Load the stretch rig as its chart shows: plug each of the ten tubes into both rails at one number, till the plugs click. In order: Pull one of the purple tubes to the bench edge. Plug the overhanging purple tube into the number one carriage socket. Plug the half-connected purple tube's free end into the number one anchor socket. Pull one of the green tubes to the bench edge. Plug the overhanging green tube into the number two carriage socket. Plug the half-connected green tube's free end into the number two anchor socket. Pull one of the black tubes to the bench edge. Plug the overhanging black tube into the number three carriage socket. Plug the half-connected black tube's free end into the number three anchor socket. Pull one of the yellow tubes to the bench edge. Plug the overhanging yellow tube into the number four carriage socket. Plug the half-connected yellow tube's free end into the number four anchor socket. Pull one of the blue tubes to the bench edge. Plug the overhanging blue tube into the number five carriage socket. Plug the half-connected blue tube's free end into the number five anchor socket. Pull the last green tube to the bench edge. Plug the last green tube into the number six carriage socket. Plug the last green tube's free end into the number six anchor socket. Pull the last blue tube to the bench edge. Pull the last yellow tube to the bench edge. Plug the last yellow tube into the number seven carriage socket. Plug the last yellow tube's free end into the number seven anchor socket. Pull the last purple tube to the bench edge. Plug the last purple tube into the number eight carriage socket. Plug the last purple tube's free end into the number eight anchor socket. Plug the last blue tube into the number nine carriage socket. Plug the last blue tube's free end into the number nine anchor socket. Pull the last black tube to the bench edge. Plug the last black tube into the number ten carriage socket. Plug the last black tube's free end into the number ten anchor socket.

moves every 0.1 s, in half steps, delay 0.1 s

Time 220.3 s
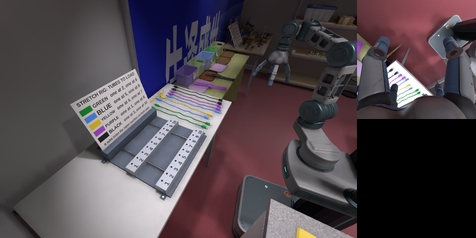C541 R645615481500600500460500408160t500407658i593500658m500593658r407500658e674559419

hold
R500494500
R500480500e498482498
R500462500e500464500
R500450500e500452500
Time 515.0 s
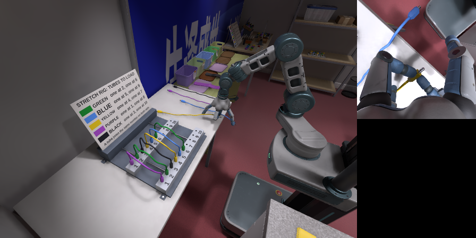C541 R567670448500600500449500414007t500487628i597500655m500513628r403500655e618557430

hold
hold
R508504494502500504500
R520510484506500510500
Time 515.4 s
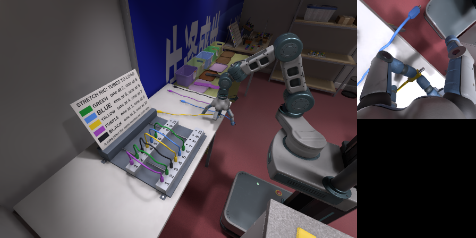C541 R567670447500600500449500414007t500487628i597500655m500513628r402500655e618557430

R539518469510498518500
R553526459514498524500
R561530455514498526500
R559530457510498522500
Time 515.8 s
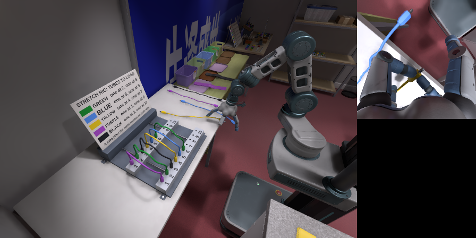C541 R575675441486599509450500414007t500487628i597500655m500513628r403500656e626554426

R551528465506498514500
R542524475e526512484
R528518484e526516488
R520512490500500500500
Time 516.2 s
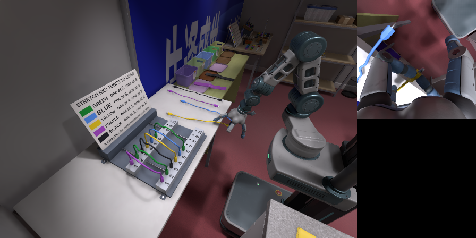C541 R585681435478597513451500413007t500487628i597500655m500513628r403500656e632553421

R508506494
hold
hold
Rr499500500
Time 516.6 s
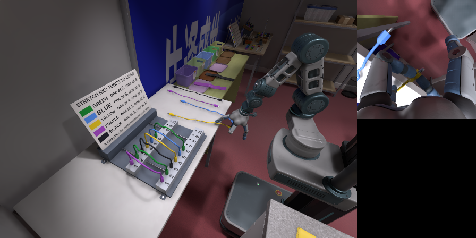C541 R587682433478597513451500413007t500487628i597500655m500513628r403500656e634554420

R498500500t500501497i507500497m500497495r493500497
Rt500493499i517500491m500506498r482500490
Rt500491499i521500487m500511499r480500487
Rt500489500i519500487m500512500r482500487
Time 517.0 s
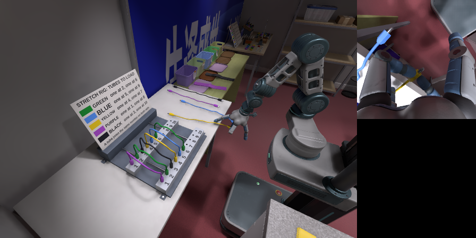C541 R587682433478597513451500413013t500483627i608500651m500516626r392500650e634554420

Rt500493501i513500490m500508501r488500491
Rr493500494
hold
hold
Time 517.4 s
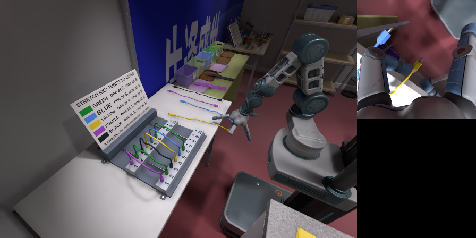C541 R587682433478597513451500413032t500475628i623500639m500525627r376500639e634554420

hold
hold
R500492500
R498482500498500498500
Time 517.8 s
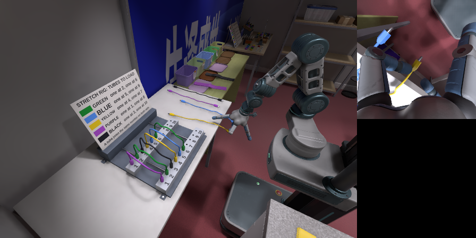C541 R587681433478597513451500413032t500475628i624500638m500526627r376500638e634554420

R492468504494500490500
R488460506490500482500
R486462506490500480500
R490470506492500484500
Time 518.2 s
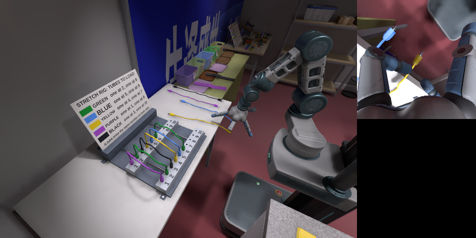C541 R585675434486599508451500413032t500475628i624500638m500526627r376500638e637552421

R494482504
R498494502498500496500
hold
hold
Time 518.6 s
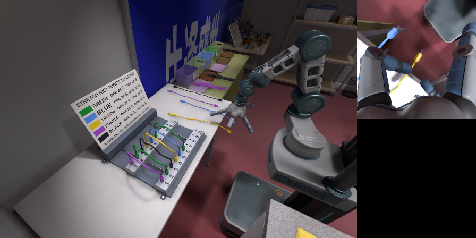C541 R584671435491600505451500413032t500475628i624500638m500526627r376500638e636552422

hold
Rt500498504i499500501m500502504r501500501
Rt500485519i492500507m500515519r508500507
Rt500464529i481500514m500540531r519500514
Rt500445524i474500517m500555526r526500517
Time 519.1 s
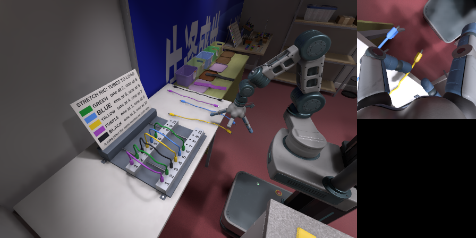C541 R584672435491600505451500413040t500470635i622500640m500529634r378500640e636552422

Rt500452511i477500513m500548513r523500513
Rt500472501
Rt500487498m500517498
hold
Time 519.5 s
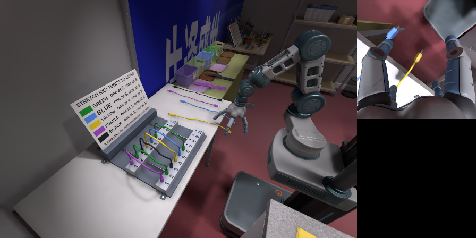C541 R584672435491600505451500413154t500412659i596500657m500585660r404500657e636552422

hold
R498500500498506498500t500511500i487500500m500489499r513500500
R496498502496512496500
R494498502496516494500t500510499i489500499r511500499
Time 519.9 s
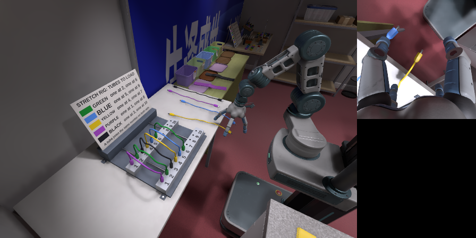C541 R584672435492600504449500414160t500410658i591500658m500591658r409500658e636552423

R494498502496516494500t500510499i490500499m500491499r510500499
R496500502496516494500t500511500i489500500m500489500r511500500
R494500504496514494500t500512500i488500500m500488500r512500500e490508508
R494500502496514494500t500512500i488500500m500488500r512500500
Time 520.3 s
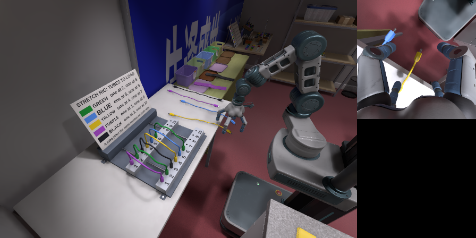C541 R583671435497600502440500420132t500426658i576500657m500576658r424500657e633553424

R496498502496516494500t500511500i488500500m500489500r512500500
R494498502496516492500t500512500i488500500m500489500r512500500
R494500504496516492500t500512500i488500500m500489500r512500500
R496500502498514494500t500512500i488500500m500488500r512500500
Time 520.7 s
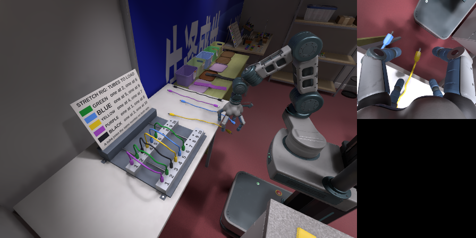C541 R582671436501600499431500427104t500440658i562500658m500563658r438500657e631554425

R496500502498514494500t500512500i488500500m500488500r512500500
R496500502496514492500t500512500i488500500m500488500r512500500
R494500502496516492500t500512500i488500500m500488500r512500500
R494498504498516494500t500513500i488500500m500487500r512500500
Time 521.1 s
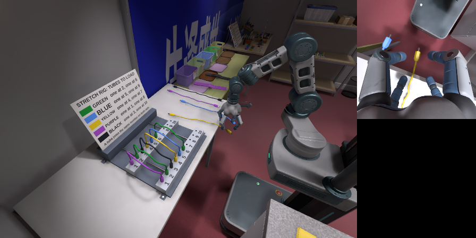C541 R582671436506600496424503435074t500456658i548500658m500549658r452500658e627555426

R494498502498516494500t500513500i487500500m500487500r512500500
R494500502498514492500t500506500i488500500m500487500r512500500
R496500502498514492500t500506500i493500500m500489500r511500500
R496498504498516492500i494500500m500494500r505500500
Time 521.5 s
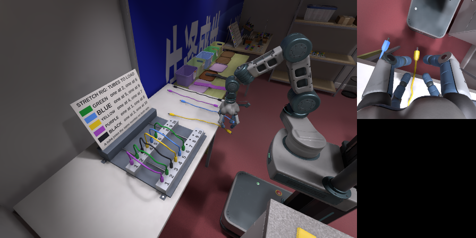C541 R581671437511599494417506444045t500470658i533500658m500534658r467500658e624556428

R496500502498516492500t500503499i496500499m500496499r503500499
R494500502500514492500t500508497i488500496m500489496r510500496
R494500502500514492500t500501500i498500500m500498500r502500500
R496498504500514492500t500498501i501500501
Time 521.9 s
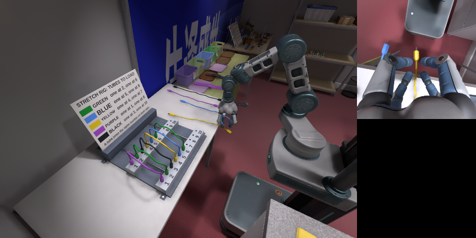C541 R580671437516598491412511455027t500477656i523500656m500523656r476500656e620558429

R494500504498516492500
R496500502498516492500r498500501
R494500502500514492500
R496500502500514492500m500501500
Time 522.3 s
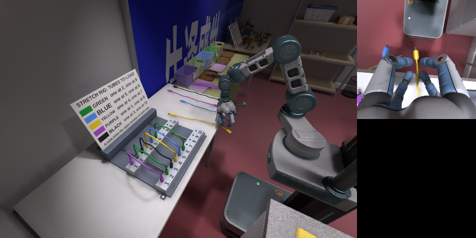C541 R579670438521597488408515465033t500474658i526500657m500525658r474500657e616559431

R496500502500514492500
R496500502
hold
hold
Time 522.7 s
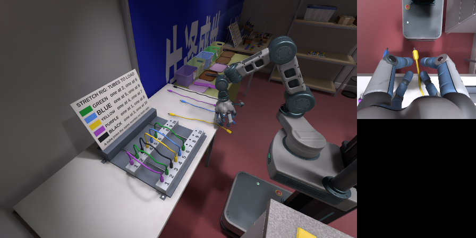C541 R578670438524596486406520472034t500474658i526500658m500526658r474500657e614560432

hold
R504512498e502510502
R510526496
R512536496500502500500
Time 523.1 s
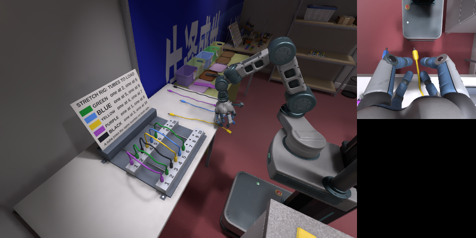C541 R579672438524596486406520471034t500474658i526500658m500526658r474500657e614561432

R510540494
R508538494
R510534496
R506520498
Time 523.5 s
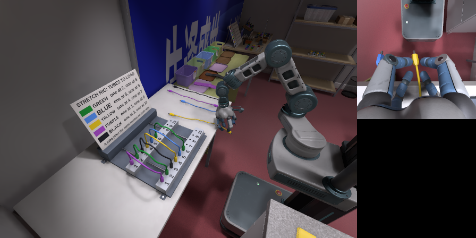C541 R581680437524596486406520472034t500474658i526500658m500526658r474500657e612564432

R502508498
hold
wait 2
Rt500505500i495500500m500495500r505500500
hold
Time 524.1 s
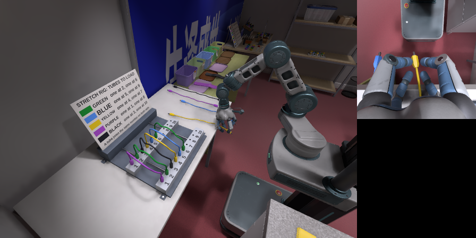C541 R581682436524596486406520472034t500474658i526500658m500526658r474500658e611565433

Rt500506500i495500500m500495500r505500500
Rt500506500i495500500m500495500r505500500
Rt500505500i495500500m500495500r505500500
Rt500506500i495500500m500495500r505500500
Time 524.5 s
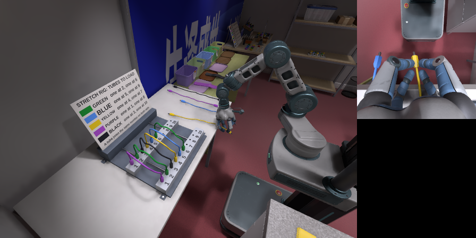C541 R581682436524596486406520472020t500481658i520500658m500520658r480500658e611565433

Rt500506500i495500500m500494500r505500500
Rt500506500i495500500m500494500r505500500
Rt500506500i495500500m500494500r505500500
Rt500501500i494500500m500493499r506500500
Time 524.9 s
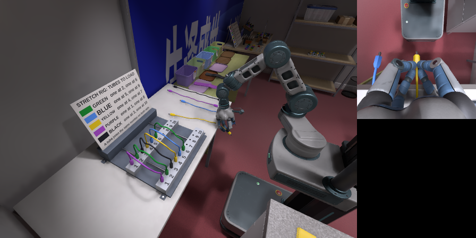C541 R581682436524596486406520472009t500488658i514500658m500516659r485500658e611565433

Rt500499499i494500499m500492498r507500499
Ri494500499m500496498r508500498
Rt500503499i497500498m500493497r506500497
Rt500508497i491500495m500486493r512500493
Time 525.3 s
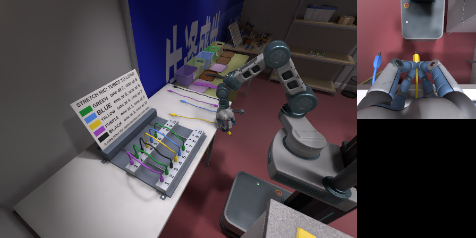C541 R581682436524596486406520472008t500488658i511500658m500515660r486500660e611565433

Ri490500495r513500493
Ri491500495
Rr512500494
hold
